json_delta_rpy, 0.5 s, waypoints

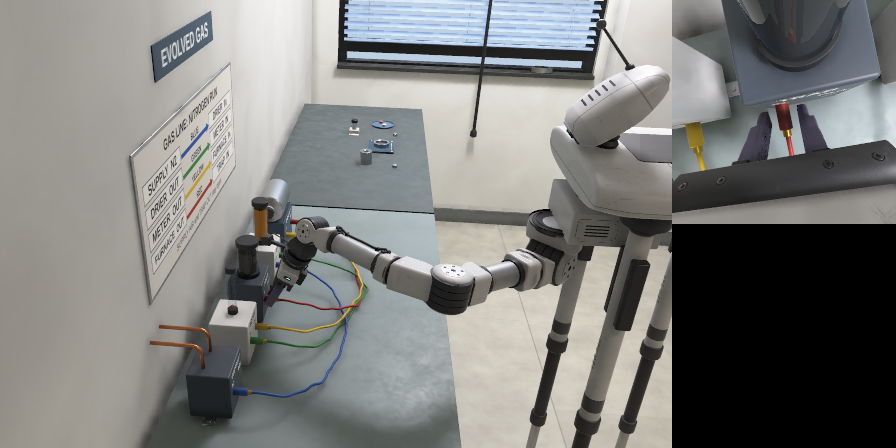R 923 46 913, 46 0 -89, -1 -100 0, 32. Base. Camera 688 1364 1812, 5 -89 -46, -100 -7 2

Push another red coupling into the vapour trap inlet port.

{"arm": {"position": {"x": -10.0, "y": 0.4, "z": 14.2}, "rotation": {"roll": 0.0, "pitch": -0.1, "yaw": 0.0}, "grip": 0.67}, "base": {"forward": -0.4, "left": 0.1, "turn_left": 0.0}}
